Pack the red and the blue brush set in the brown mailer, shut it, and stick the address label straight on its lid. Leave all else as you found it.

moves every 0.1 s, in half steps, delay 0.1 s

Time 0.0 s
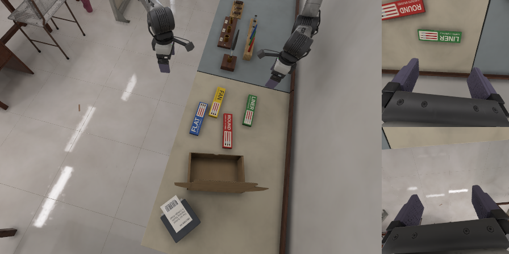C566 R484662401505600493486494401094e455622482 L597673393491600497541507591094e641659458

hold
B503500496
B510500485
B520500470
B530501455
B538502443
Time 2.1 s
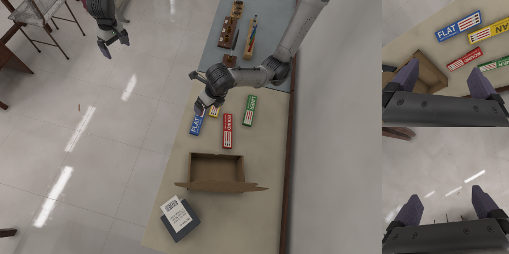C566 R429662416501600491441494419094e442622500 L525672355490600501579507561094e595659392

L505518482490490510460
R500500500502500502500 L511536462481478521460
R504502502 L523554449477470533460
R504500502502500502500 L530562441479466545500
R502500504502500504500 L544566437487466552460
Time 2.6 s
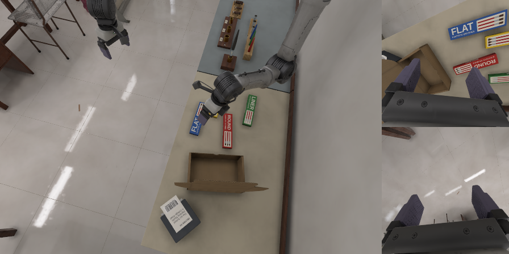C566 R430662416500600492441494419094e442622500 L529683345469594484561532573080e606662400

R502500502502500504500 L556564438500470554460
R502500500502500502500 L568560438516472554460e559502528
R500500500502500502500 L576554440529472551466e548496503
R500500500502500502500 L578548436545472541500
R500500502502500502500 L574542434557472530500
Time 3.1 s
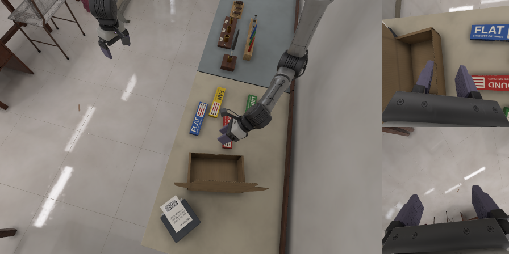C566 R430662416498600494442494419094e442622500 L547699328435575488521533592035e619662404

R500500500502500502500 L556528436556474516500
R500500500502500502500 L539518447548478505500
R500500500502500502500 L519510469530488499500
hold
hold
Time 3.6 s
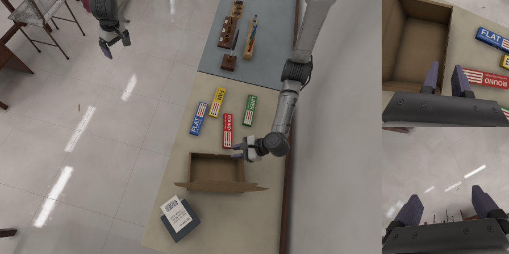C566 R430662416496600496442494419094e442622499 L556703317431572503505500600028e616659391

hold
hold
hold
L498514500500500498500
L494530500500500496500
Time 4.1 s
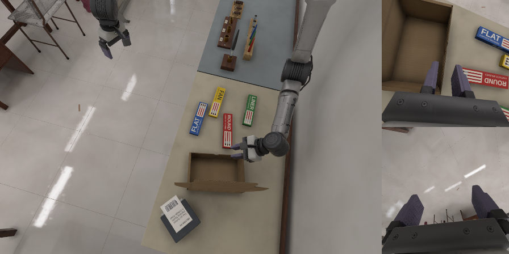C566 R430662416496600496442494419094e442622499 L556704317431573503505500600028e616659391

L490542500500500494500
L490546500500500494500
L490544500500500494500
L492534500500500494500
L496518500
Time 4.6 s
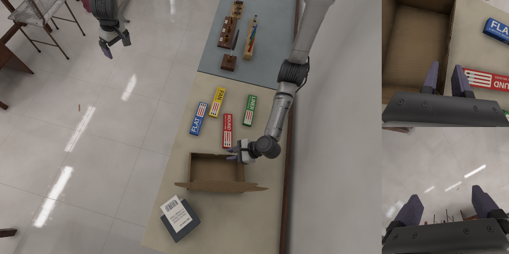C566 R430662416496600496442494419094e442622499 L553715317435576503505500600028e611658389

L500506500
hold
L500500500500500500494
hold
hold
hold
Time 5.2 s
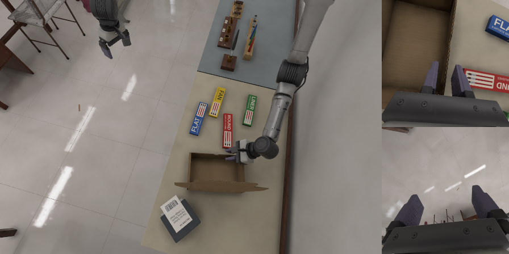C566 R430662416496600496442494419094e442622499 L553716317436576503505500600025e611658389

L500500500500500500494
hold
L500500500500500500494
hold
L500500500500500500497
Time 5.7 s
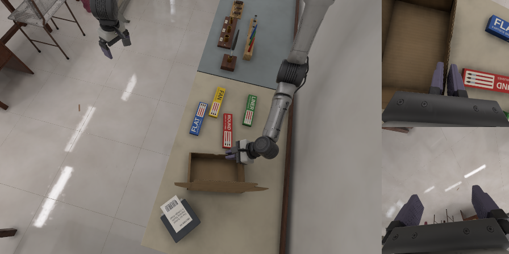C566 R430662416496600496442494419094e442622499 L553716317436576503505500600010e611658389

hold
L500500500500500500497
hold
hold
L500500500500500500504
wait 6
L512498488500484500500
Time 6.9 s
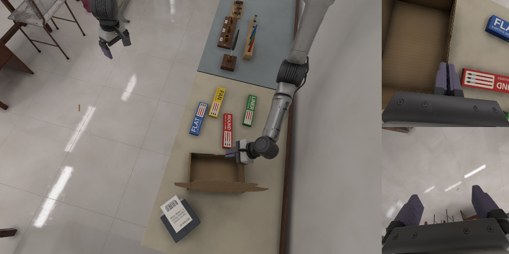C566 R430662416496600496442494419094e442622499 L553716317436576503505500600003e611658389

L517498479500468500500
L500498486498456500500
L474500499498450500500
L448500515500454500500
L435500526500462500500
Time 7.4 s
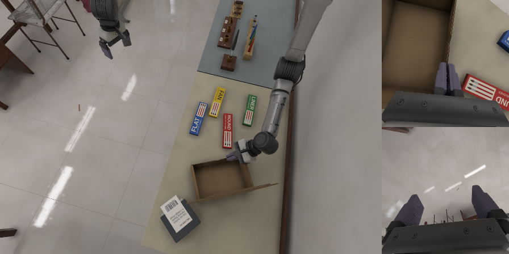C566 R430662417496600496442494419094e442622499 L551716315439577481470500596003e606662400

L429500532498470500500
L429500534498476500500
L439500530500482500500
L455498521500488500533
L476498511500494500500
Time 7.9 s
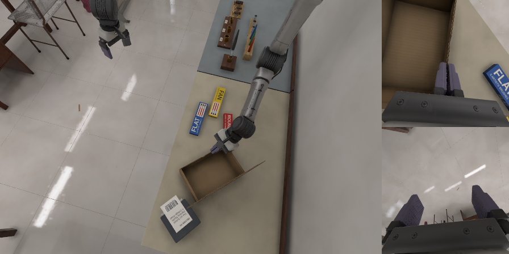C566 R430662417496600496442494419094e442622499 L534716323445577467448500586003e592663412

L492500504
hold
hold
hold
hold
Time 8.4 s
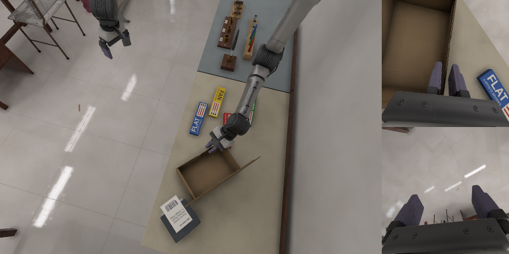C566 R430662416496600496442494419094e442622499 L532716324446577466447500585026e591663413

hold
hold
hold
L504474502
L508448506e511504518
L511434518498500502500e515506528
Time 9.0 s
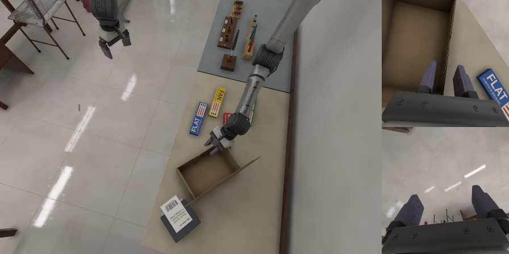C566 R430662416496600496442494419094e442622499 L533710325446577466447500585036e592664414

L511438534496504506500
L510468570492510512500
L509502604489514520500
L510520626489516524500
L510524632489518526500e579492598
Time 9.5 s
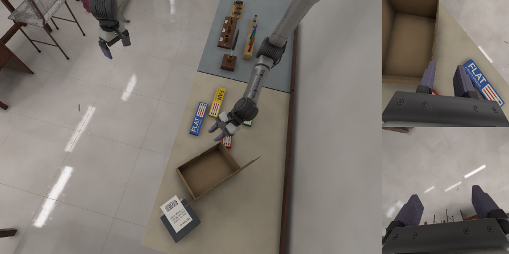C566 R430662416496600496442494419094e442622499 L536703342435568466454500589036e602665435

L510524630487518526500e588484586
L512524628489518526500e588480572
L509520614491516522500
L507516588493512518500
L503510548496508512500
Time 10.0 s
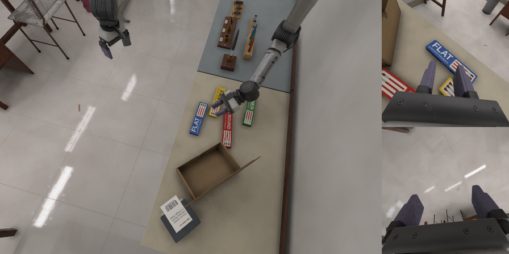C566 R430662417496600496442495419094e442622499 L539709375417548471468501595036e623660452

L502504516
hold
hold
B500500501
B503501507
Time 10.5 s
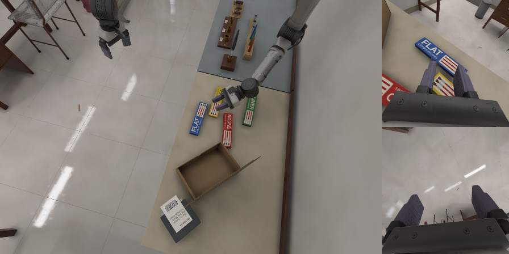C566 R430662416496600496442494419094e442622499 L539710379415545473470500595036e625660452

B509505517
B516509530
B523511542
B529513553
B534515561
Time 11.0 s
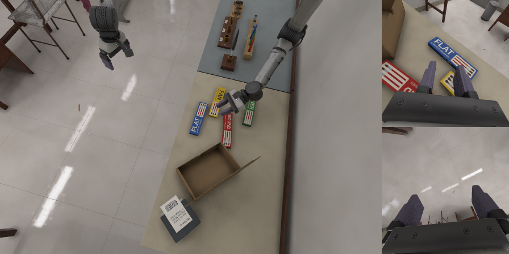C566 R434662394497600495450494413094e437622473 L547710368418545464460500592036e625660448

B539515568
B543514573
B545513576
B546510577
B546506576
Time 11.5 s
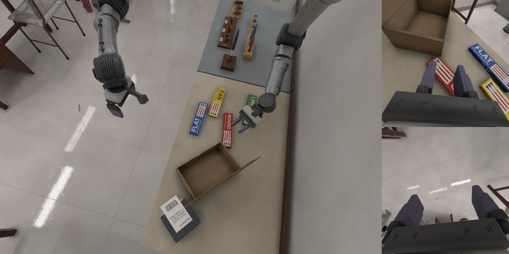C566 R454662332498600495478494403094e433622413 L570710340432545442435500576036e620660441

B544504571
B540502565
B535499558
B529498549
B522498537
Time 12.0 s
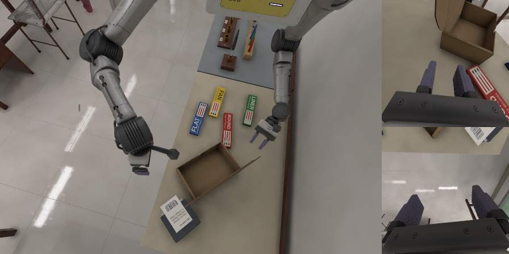C566 R475662292499600495500495400094e437622363 L586710325446545429420500560036e612660434

B514498525
B507499513
hold
hold
hold
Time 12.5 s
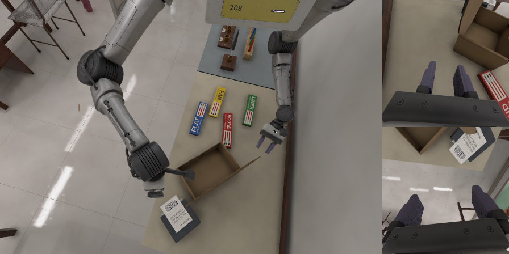C566 R482662282500600494506495400094e439622354 L590710322451545425416500555036e611660433

hold
hold
hold
R504508516496472502469
R511518532490440504500
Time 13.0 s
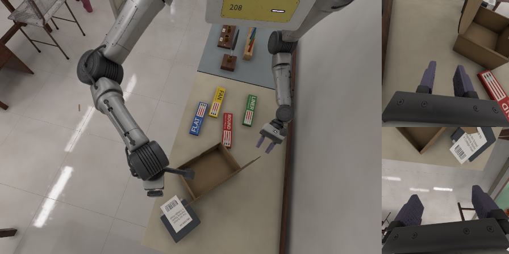C566 R482662282500600494509494401094e438622355 L590710322451545425416500555036e611660433

R515528546488418508500 L498500500
R518532554486404512500 L498500498
R520532555484398516500e465488533
R520534557485398518500e467486529 L500500498
R518536560485400520500e473488529 L500500498
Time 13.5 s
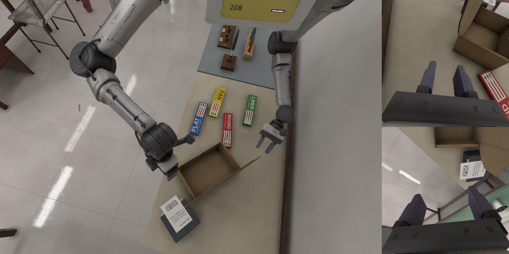C566 R487670296499598480580490441073e429620363 L590710322451545425416500555036e610660433

R518538562485400524500e477490527 L500500498
R520538561485400528500
R520538561487402532500 L500500498
R522540561487402536500 L500500498
R522542563485404538500
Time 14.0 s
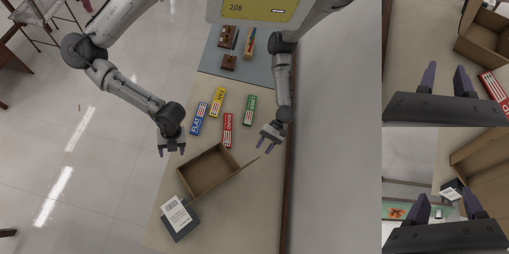C566 R493682314498593465590517539063e425619369 L590710321451545425416500555036e610660432

R522544565485406542500e502506504 L498500498
R524544567487408544500e508508496
R528544565487408548500
R530546567487410552500
R532550571490414556500
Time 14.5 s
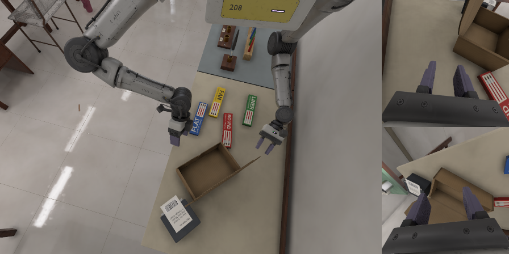C566 R499693330495587452524548584063e428623369 L589710321451545425416500555036e610660432

R534550571490416560500e547538475
R538550571492418564500e563544468 L500500498
R540552569492422566500e577550468
R544556573496426570500
R548554571498430572500e590568501
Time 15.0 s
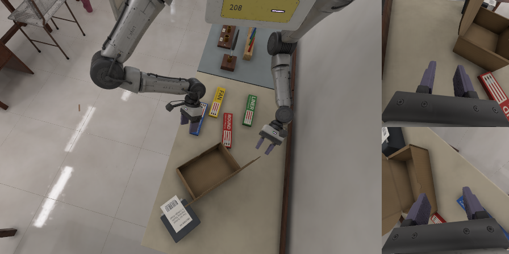C566 R510707349488578439434539564063e447636361 L589710321451545425416500555036e610660432

R546548563500440564500e575568532
R536540555504456554500e557556538
R519522529503476532500e535532525
R508506508
hold
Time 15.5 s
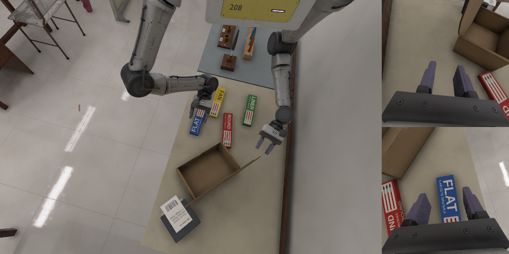C566 R519717362479572433404500529063e460648367 L590710321451545425416500555036e610660432

hold
R498516492
R493532482500498500500
R491540478
R493540480
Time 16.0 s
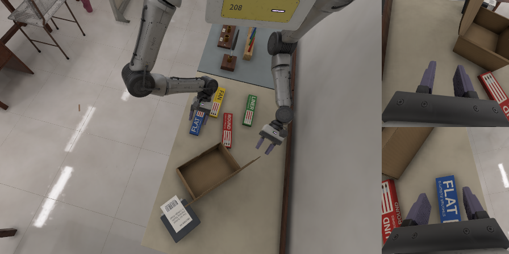C566 R518722359480572433404500529063e460648367 L589710321451545425416500555036e610660432

R498536488
R498526494
R498514498
hold
hold
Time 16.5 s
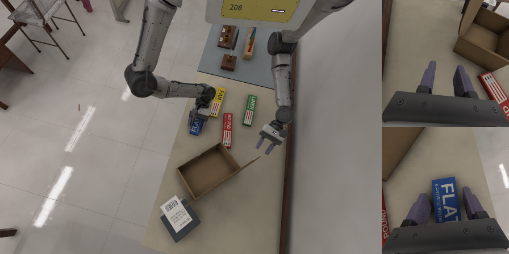C566 R517728357480572433404500529063e462649368 L589710321451545425416500555036e610660432

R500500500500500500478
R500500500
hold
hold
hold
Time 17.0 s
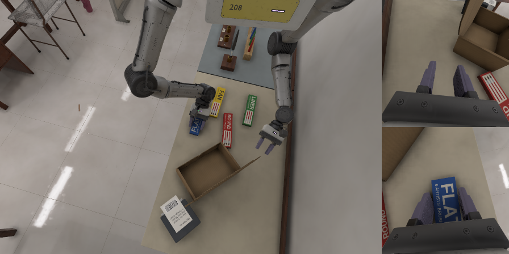C566 R518728357480572433404500529045e462649368 L589710321451545425416500555036e610660432

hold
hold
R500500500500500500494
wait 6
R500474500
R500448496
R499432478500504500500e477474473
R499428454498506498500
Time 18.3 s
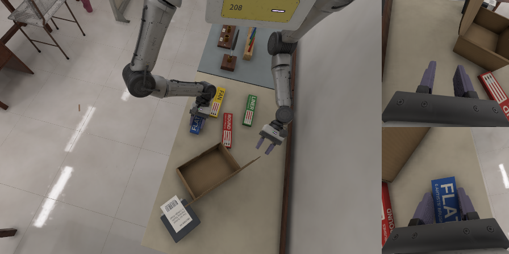C566 R517721356480572434404500529046e459646365 L589710321451545425416500555036e610660432

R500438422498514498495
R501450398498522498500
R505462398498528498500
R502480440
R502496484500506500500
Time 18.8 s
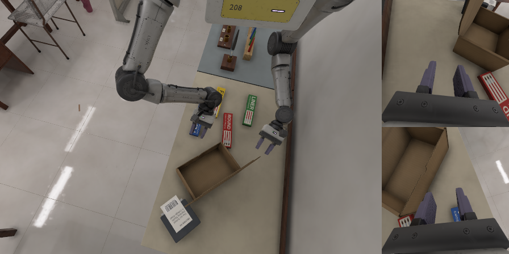C566 R518707334470571437411502545041e457640357 L590710321451545425416500555036e610660432

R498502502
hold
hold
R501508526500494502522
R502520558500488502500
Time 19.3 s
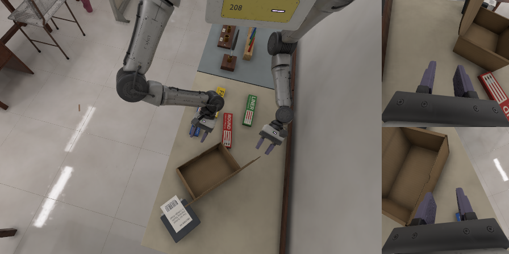C566 R517707335470571437410501544041e457641358 L589710321451545425416500555036e610660432

R502530584500484502500
R501536594500480502500
R500534584502480502500
R502528564502484500500
R501516534e504508510
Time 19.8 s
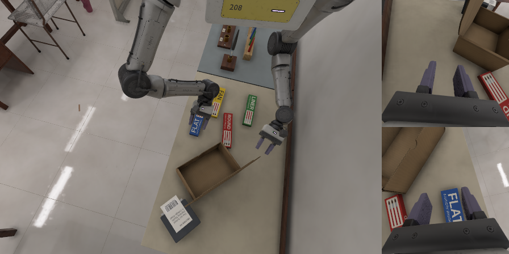C566 R518716357479572433404500529063e458646366 L589710321451545425416500555036e610660432

R500506512
hold
hold
R498516490
R495532480
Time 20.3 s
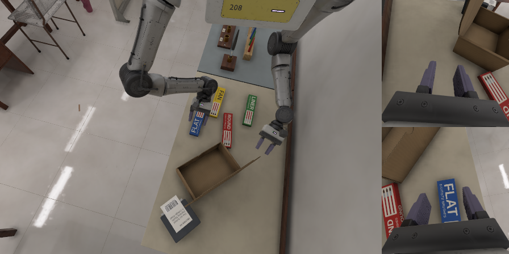C566 R518717358480572433404500529063e458647366 L589710321451545425416500555036e610660432

R493540478
R493540482
R496536490
R500526494
R500514498
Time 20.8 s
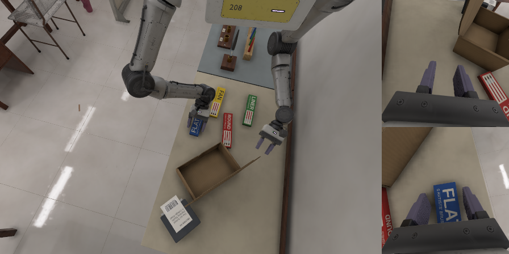C566 R517727354480572433404500529063e461648367 L589710321451545425416500555036e610660432

hold
hold
R500498500500500500478
hold
hold
hold
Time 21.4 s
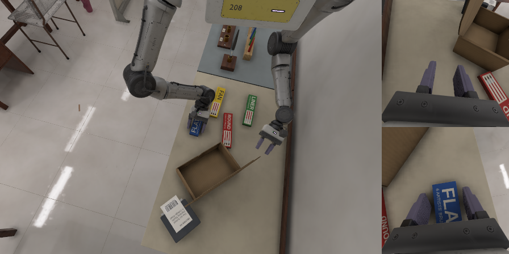C566 R517728354480572433404500529063e461648367 L589710321451545425416500555036e610660432

hold
hold
hold
hold
R500500500500500500494
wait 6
R500476500
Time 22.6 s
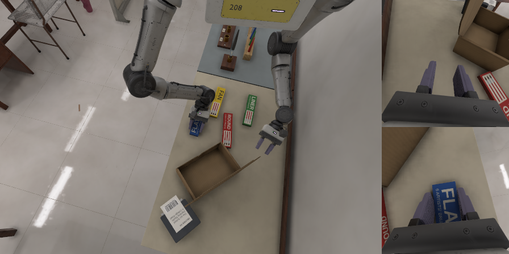C566 R517728354480572433404500529045e461648367 L589710321451545425416500555036e610660432

R500450496e481482483
R497434478e477472471
R497430456502500500500
R498438426502506500500
R501448402502512502500
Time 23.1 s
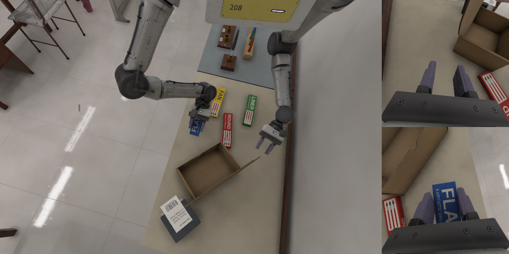C566 R516712345479572434405500530045e455641360 L589710321451545425416500555036e610660432

R505458390502522502500
R507464388502532500500e523478457
R509470388500544498500e539486459
R509476386500552500500
R507488386498556500500
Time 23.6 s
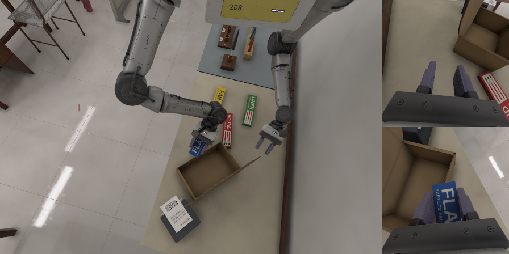C566 R517703314458573446420499560045e462636349 L589710321451545425416500555036e610660432

R505498390496554500500
R499506408498544502500
R496508430498532502500
R495506462498518500500
hold
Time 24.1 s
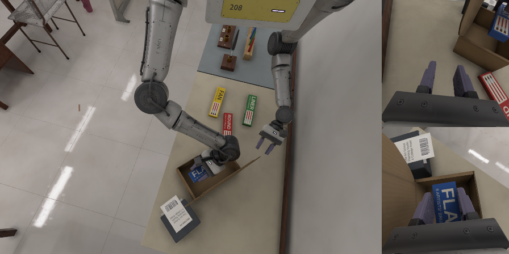C566 R517703292441572464448500585045e477637343 L590710321451545425416500555036e610660432

R500502502
hold
hold
hold
R500522500
R500546500
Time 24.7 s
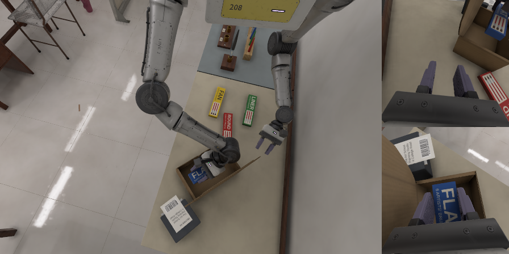C566 R517704292441572463447500585045e478637343 L589710321451545425416500555036e610660432

R500566502500498500500
R500572502
R500570502500498500500
R500558502
R500542500
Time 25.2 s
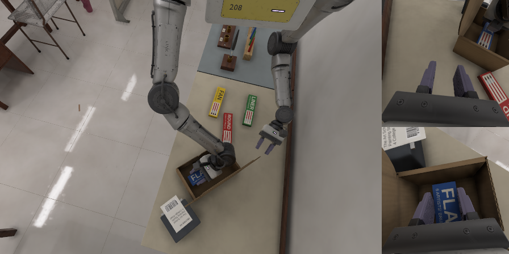C566 R517722292441572463446500584045e489643347 L589710321451545425416500555036e610660432

R500528500500498498517
R500514500
R500504500500500500500
hold
hold
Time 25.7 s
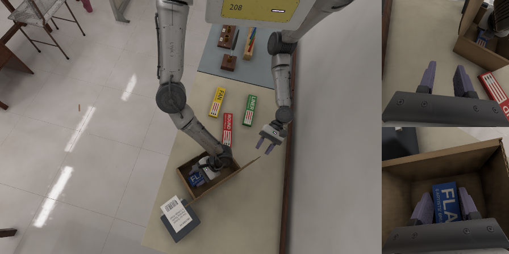C566 R516727292442572462446500584059e491644348 L589710321451545425416500555036e610660432

hold
hold
hold
R504476504
R510448508
R512424510e455476479
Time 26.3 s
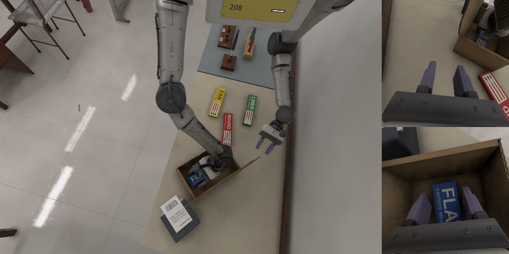C566 R517723293442572462446500584062e487643347 L590710321451545425416500555036e610660432

R516414514e457474477
R523418525500492500500
R529432543502480498500
R538456571504464496500
R549476595506450496500
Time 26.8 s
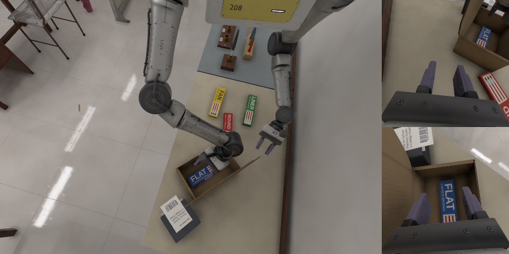C566 R524703301447573457437501578062e475638345 L589710321451545425416500555036e610660432

R559492608506446498500
R565502608504446498500
R571512602500452500500e524516511
R573524598496456502500e544524513
R575538592490460504500e559532522
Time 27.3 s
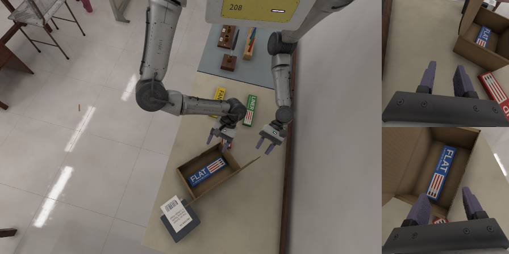C566 R541703328473575439408500540062e478642349 L589710321451545425416500555036e610660432

R570550584486464504500e565536530
R560554566486470502500
R545550547486476502500
R523530525492486500500
R506510508
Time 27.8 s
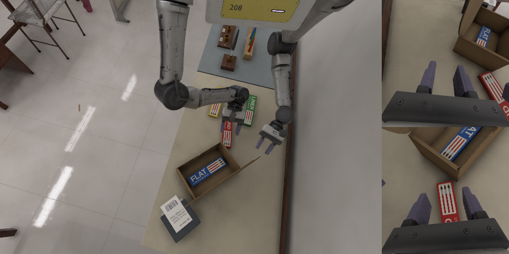C566 R557716346490566425401500512062e492650356 L590710321451545425416500555036e610660432

R498500498500500500500
hold
R500502498
R498516490
R497530482
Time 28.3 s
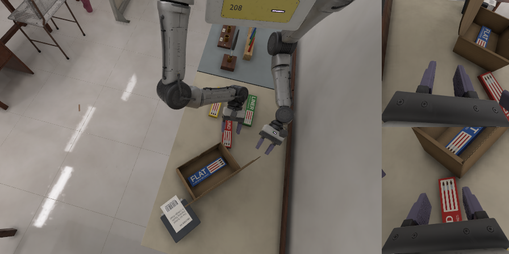C566 R557717346491566425401500512062e493650356 L590710321451545425416500555036e610660432

R497540480
R499542482
R500536488
R500526494
hold
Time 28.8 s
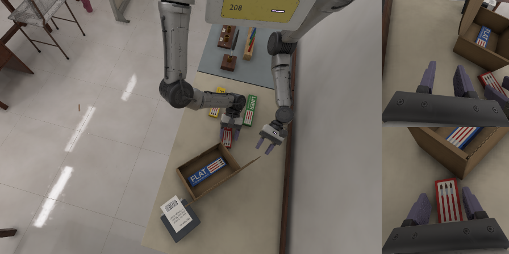C566 R557727341491565425401500512062e495652359 L590710321451545425416500555036e610660432

R498504500
hold
R500500500500500500479
hold
hold
hold
